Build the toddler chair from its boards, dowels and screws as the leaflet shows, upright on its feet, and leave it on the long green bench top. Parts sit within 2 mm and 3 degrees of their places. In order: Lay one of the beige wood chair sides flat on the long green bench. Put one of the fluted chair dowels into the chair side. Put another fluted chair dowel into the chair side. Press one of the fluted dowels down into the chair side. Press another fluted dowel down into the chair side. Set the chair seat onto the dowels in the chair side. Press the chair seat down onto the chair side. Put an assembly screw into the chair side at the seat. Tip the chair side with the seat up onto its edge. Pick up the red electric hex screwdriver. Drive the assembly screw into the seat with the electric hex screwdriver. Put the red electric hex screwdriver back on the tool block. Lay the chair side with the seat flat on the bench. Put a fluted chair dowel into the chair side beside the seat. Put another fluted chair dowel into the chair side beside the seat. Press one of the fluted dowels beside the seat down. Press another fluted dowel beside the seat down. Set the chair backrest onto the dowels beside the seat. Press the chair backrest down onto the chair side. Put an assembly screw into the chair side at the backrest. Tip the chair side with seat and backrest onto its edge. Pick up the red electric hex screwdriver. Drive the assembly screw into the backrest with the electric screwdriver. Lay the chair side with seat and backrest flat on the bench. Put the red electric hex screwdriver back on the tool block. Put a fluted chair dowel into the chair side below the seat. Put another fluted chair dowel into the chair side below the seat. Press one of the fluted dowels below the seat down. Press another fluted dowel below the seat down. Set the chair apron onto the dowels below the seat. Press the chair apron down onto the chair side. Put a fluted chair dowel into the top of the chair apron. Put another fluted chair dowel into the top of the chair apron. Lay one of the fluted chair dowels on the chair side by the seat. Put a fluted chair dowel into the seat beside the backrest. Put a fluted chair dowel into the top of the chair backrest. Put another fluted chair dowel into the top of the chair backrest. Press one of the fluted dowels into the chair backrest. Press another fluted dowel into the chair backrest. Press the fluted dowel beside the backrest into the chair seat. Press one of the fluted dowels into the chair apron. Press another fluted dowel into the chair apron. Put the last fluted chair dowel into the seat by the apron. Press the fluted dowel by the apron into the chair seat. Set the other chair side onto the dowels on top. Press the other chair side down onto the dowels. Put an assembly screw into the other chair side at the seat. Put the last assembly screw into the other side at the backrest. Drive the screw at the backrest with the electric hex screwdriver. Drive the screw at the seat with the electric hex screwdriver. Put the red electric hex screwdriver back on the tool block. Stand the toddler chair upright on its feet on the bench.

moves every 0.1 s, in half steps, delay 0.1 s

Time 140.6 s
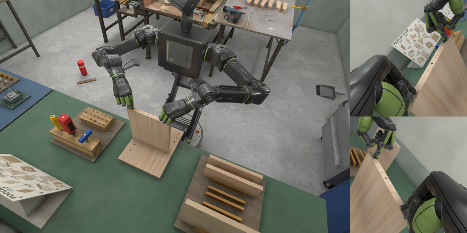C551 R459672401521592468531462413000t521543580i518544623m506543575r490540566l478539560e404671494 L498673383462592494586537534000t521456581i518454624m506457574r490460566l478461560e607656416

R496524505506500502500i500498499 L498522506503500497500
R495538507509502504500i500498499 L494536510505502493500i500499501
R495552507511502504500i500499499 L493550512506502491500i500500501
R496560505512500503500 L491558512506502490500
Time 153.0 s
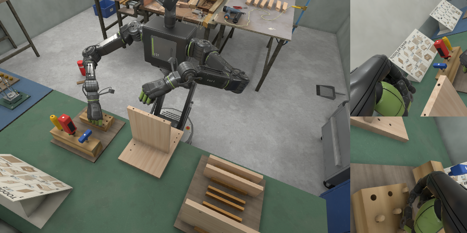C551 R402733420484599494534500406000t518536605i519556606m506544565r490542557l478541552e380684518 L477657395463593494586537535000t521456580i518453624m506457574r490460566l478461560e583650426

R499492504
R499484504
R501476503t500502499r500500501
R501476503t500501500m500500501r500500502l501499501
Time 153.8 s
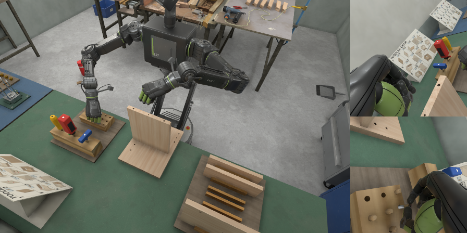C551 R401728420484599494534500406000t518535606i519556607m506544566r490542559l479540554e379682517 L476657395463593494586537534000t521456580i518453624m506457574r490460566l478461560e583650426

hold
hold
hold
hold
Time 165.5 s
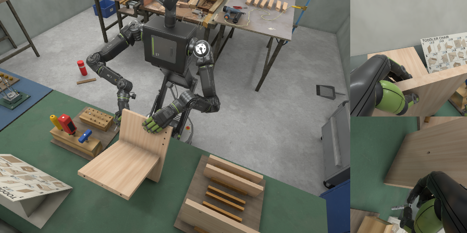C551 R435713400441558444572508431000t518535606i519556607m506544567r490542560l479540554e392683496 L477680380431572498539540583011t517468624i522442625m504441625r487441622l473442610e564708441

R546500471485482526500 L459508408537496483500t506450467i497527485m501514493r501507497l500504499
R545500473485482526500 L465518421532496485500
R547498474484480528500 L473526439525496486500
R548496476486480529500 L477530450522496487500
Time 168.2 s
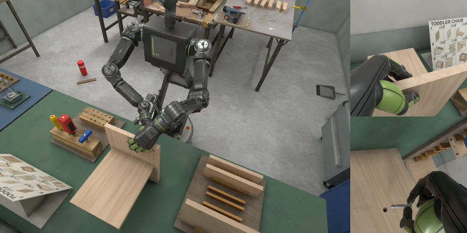C551 R470709370467482407578550462000t518535606i519556607m506544567r490542560l479540554e419684476 L466674356442578522544506590011t518467624i522441625m506441625r487441621l473442610e541678422

R491502494490490504500
R483504489478482511500e493532519
R480508490478480513500
R485506490480480511500e503540520
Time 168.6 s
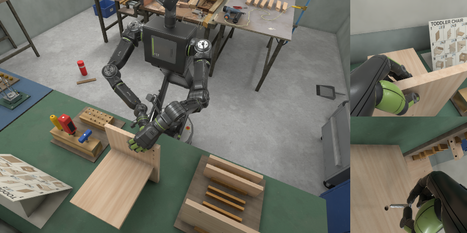C551 R469709368476471407579550464000t518535606i519556607m506544567r490542560l479540554e418687478 L466674356442578522543506590011t518467624i522441625m506441625r487441621l473442610e541678422

R486508492486486509500e506532517
R490506498491492505500e505516509
R497500501e501504503
hold
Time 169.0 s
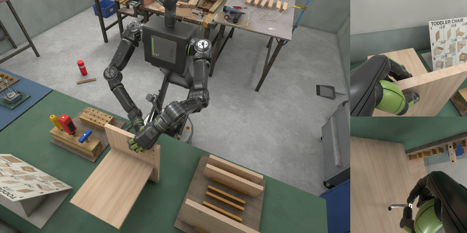C551 R467710367486462409579551467000t518535606i519556607m506544567r490542560l479540554e418693481 L466674356442578522543506590011t518467624i522441625m506441625r487441621l473442610e541678422

hold
hold
hold
R501496503
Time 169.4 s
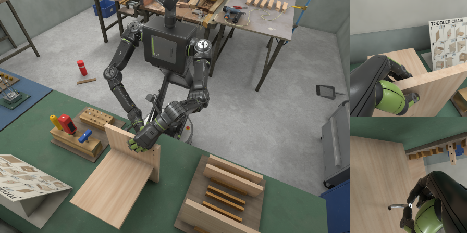C551 R467710367486461409579551466000t518535606i519556607m506544567r490542560l479540554e418693481 L466674356442578522543506590011t518467624i522441625m506441625r487441621l473442610e541678422

hold
hold
R496496499
R494494493
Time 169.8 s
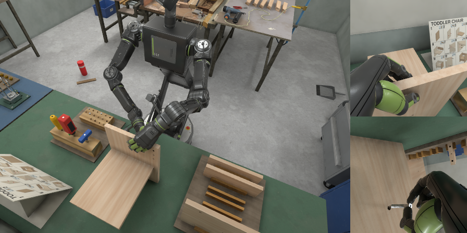C551 R467710367486461409579551466000t518535606i519556607m506544567r490542560l479540554e418693481 L466674356442578522543506590011t518467624i522441625m506441625r487441621l473442610e541678422

R492496488
R490498487
R490498487
R493498486502500501500
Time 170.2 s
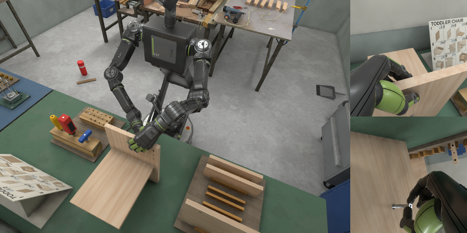C551 R465709364486461409579551466000t518535606i519556607m506544567r490542560l479540554e419693480 L466674356442578522543506590011t518467624i522441625m506441625r487441621l473442610e541678422

R493498484
R493498486
Ri500499500l500500501
hold
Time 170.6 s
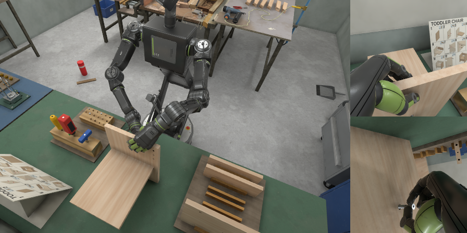C551 R464709361487462409579551467000t518536605i519555607m506544567r490542560l479540554e421691478 L466674356442578522543506590011t518467624i522441625m506441625r487441621l473442610e541678422

R499498502
Rt500501500i500499500
hold
Rm500500501
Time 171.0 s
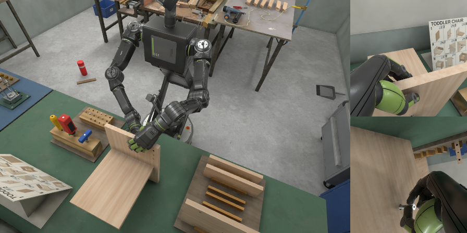C551 R464709361486462409579551467000t518537605i519555607m506544567r490542560l478540555e422691478 L466674356442578522543506590011t518467624i522441625m506441625r487441621l473442610e541678422

Rt500499500i500502500m500500502r500499501l501500501
Rt499494502i499506500m500500502r500500502l500500502
Rt500492502i499509500m500501504r500501503
Ri499508501m500500502r500501503l500500502
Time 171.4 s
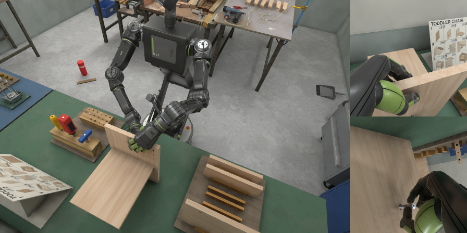C551 R464709361486462409579551467003t518534607i518559607m507544569r490541562l478540556e422691478 L466674356442578522543506590011t518467624i522441625m506441625r487441621l473442610e541678422

Rt500497499m500500502r500500502
Rm500500502l500500501
Rm500499503r500499501l500500501
hold
Rr500499501
Rr500499501l501499501
hold
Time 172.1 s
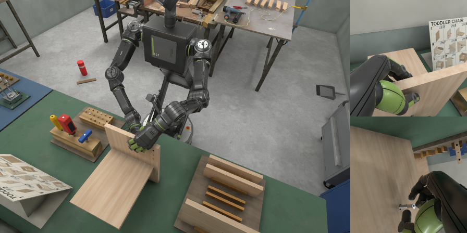C551 R464709361486462409579551467010t518529606i518565608m507543574r490541565l478540559e422691478 L466674356442578522543506590011t518467624i522441625m506441625r487441621l473442610e541678422

R500498504
R506498517
R513498531
R517498539498500499500
R516498536
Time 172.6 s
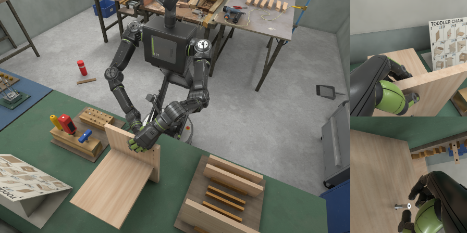C551 R465709364486462408579551467010t518529606i518565608m507543574r490540566l479539560e420693480 L466674356442578522543506590011t518467624i522441625m506441625r487441621l473442610e541678422

R508500523
hold
R499498502
hold
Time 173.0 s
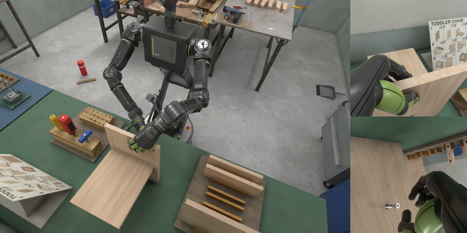C551 R468709368486462409579551467010t518529606i518565608m507543574r490540566l479539560e417694482 L466674356442578522543506590011t518467624i522441625m506441625r487441621l473442610e541678422

hold
Rt500497505i499504506m499500504r500500501
R499498502t500486514i499516515m499502520r500498512l500499504
Rt500473518i499530516m498522542r499508538l501500525
Rt499466511i503530508m498555543r497542553l497523546
Rt499473503i505522500m499553527r498568539l492558538
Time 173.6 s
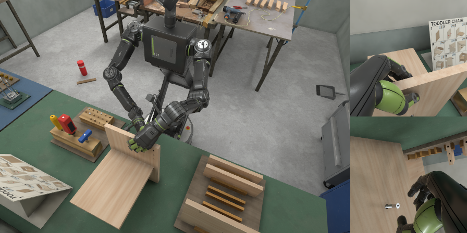C551 R468709368486462409579551467036t518515621i516584624m505547599r490538583l480537568e417694482 L466674356442578522543506590011t518467624i522441625m506441625r487441621l473442610e541678422

Rt498486498m500538507r499550515l492561515
Rm500517500r500526500l496536498
Rr500509498l500513495
Rl501506497
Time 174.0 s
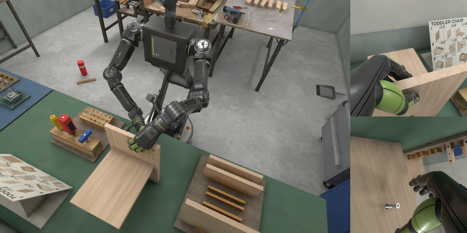C551 R468709368486462409579551467096t516488623i521606624m504604626r488601623l471599605e417694482 L466674356442578522543506590011t518467624i522441625m506441625r487441621l473442610e541678422

hold
hold
hold
hold
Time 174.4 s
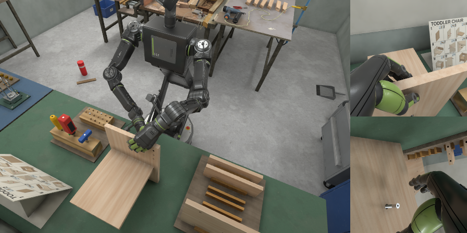C551 R468709368486462409579551467096t515488623i521606624m504606625r487607621l472604602e417694482 L466674356442578522543506590011t518467624i522441625m506441625r487441621l473442610e541678422

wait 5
R497492503501500498500t500501501i500498501m500499500r500499500l500499501
R488464514504502495500t500517502i500484502m500488500r500488500l500491505
R476436527508504490500i500484501r500488500
R469418535512504487500i500489500m500489500r500488500l500491504
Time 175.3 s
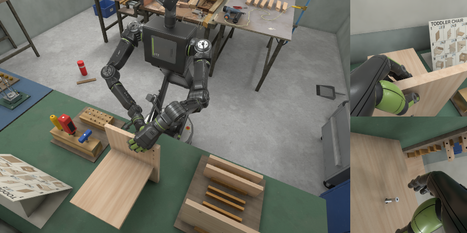C551 R466705370484464408580550467084t515498625i521595626m504599625r487599622l472599605e414692482 L466674356442578522544506590011t518467624i522441625m506441625r487441621l473442610e541678422

R465410540514506486500t500499500i500503500m500499500
R464404542515506484500t500506500i500498500m500496500r500495500l500497501
R464404542517506485500t500502500m500495500
R462404541517506485500i500498500l500501500
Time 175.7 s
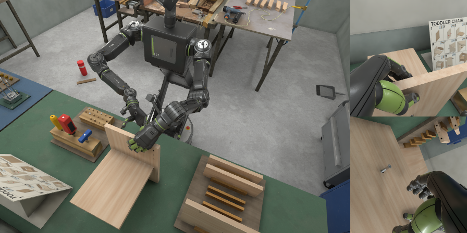C551 R458686379478476406584545469070t515506625i521590626m504592625r488590622l473589609e400673483 L466674356442578522543506590011t518467624i522441625m506441625r487441621l473442610e541678422

R462402541514506486500t500501500m500499500e459392527
R462402541514506486500t500508500i500497500m500498500
R463400539515506484500t500501500i500500499m500499500
R463404539515508484500t500506500i500496500m500496500
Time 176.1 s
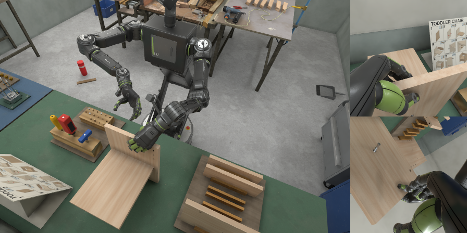C551 R450666388472489405587539470062t516511625i521588626m504589625r488589622l473590609e390650489 L466674356442578522543506590011t518467624i522441625m506441625r487441621l473442610e541677422

R463402539515508484500t499494500i500501500m500500499
R460404540517506485500m500501500
R460404540517506485500t500494499
R455414538517508483500t500498499
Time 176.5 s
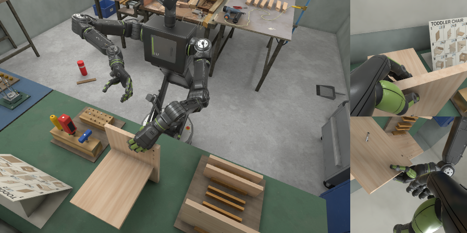C551 R443649396467502405589533470065t515507625i521588626m504588625r488589622l473590609e386628501 L466674356442578522543506590011t518467624i522441625m506441625r487441621l473442610e541677422

R446432537520508482500
R435456532521510480500
R425498521522510477500
R420540511522510477500
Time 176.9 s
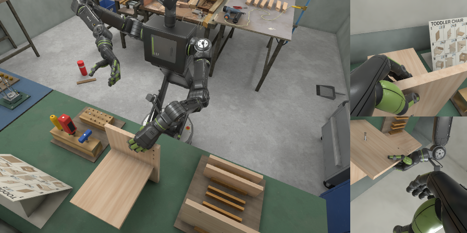C551 R430634405463521409592524469068t515505624i521588626m504589625r488589622l473590609e387611517 L466674357442578522543506590011t518467624i522441625m506441625r487441621l473442610e541677422

R421564505522510478500
R426574501521510480500 L500536500506496496500
R428576501521508480500
R428576501520508482500
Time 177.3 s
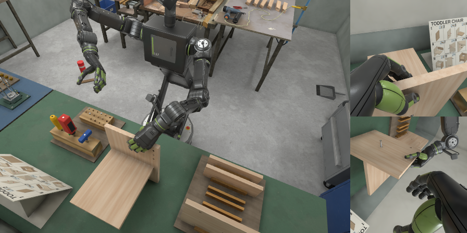C551 R413649406463541417593515466068t515505624i521588626m504588625r488589622l473590609e382616522 L466674356442578523544506590011t518467624i522441625m506441625r487441621l473442610e541677422

R428576501520508482500
R429576500518508481500
R427576499518508481500
R427576499520508482500
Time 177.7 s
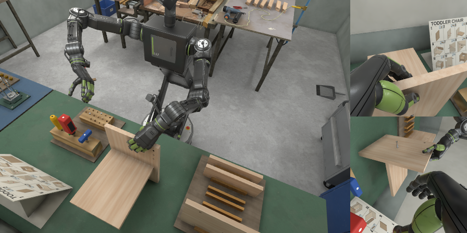C551 R397667406466558426592506462068t515505624i521588626m504588625r488589622l473590609e376630522 L466674356442578523543506590011t518467624i522441625m506441625r487441621l473442610e541677422

R429576500520508482500e494548487
R442564500515508484500e498534488
R470534501507504492500e499520491
R493506501
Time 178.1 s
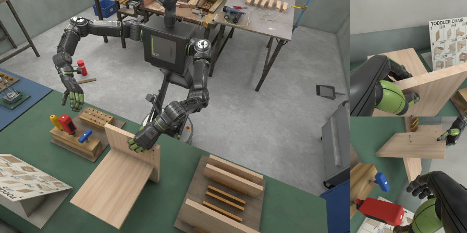C551 R384682407470570435591500458068t515505624i521588626m504588625r488589622l473590609e374641520 L466674356442578523543506590011t518467624i522441625m506441625r487441621l473442610e541678422

hold
hold
hold
hold
R503500497
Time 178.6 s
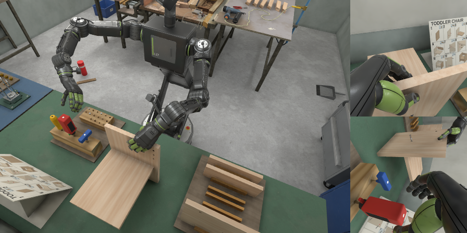C551 R383682407470570436591500458068t515505624i521588626m504588625r488589622l473590609e374641520 L466674356442578523543506590011t518467624i522441625m506441625r487441621l473442610e541677422

hold
hold
hold
R496524479501502498500
R489548459502504494500
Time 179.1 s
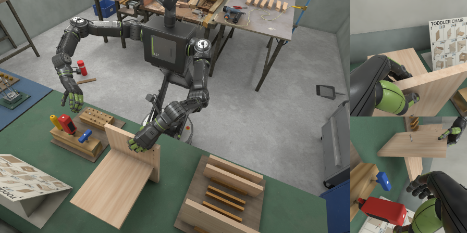C551 R384682406470570436591500458068t515505624i521588626m504588625r488589622l473590609e374641519 L466674356442578523543506590011t518467624i522441625m506441625r487441621l473442610e541677422

R489560459
R489554470
R488550476
R491546479e513528468
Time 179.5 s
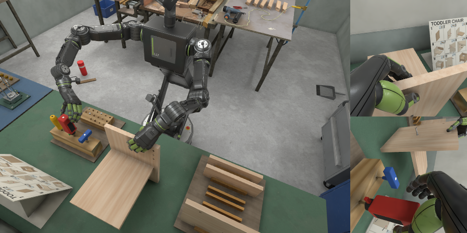C551 R381694398471572437590498457068t515505624i521588626m504588625r488589622l473590609e376649511 L466674356442578523543506590011t518467624i522441625m506441625r487441621l473442610e541677422

R496528488
R500508496
hold
Rt500506500i500496500m500495500r500495500l500495500
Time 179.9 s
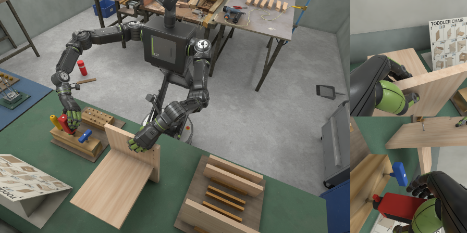C551 R379700395471572437590498457068t515505624i521588626m504588625r488589622l473590609e378653507 L466674356442578523543506590011t518467624i522441625m506441625r487441621l473442610e541678422

R502500501
Rt500506500i500496500m500495500r500495500l500495500
Rt500505500i500496500m500495500r500495500l500495500
Rt500504500i500496500m500495500r500495500l500494500
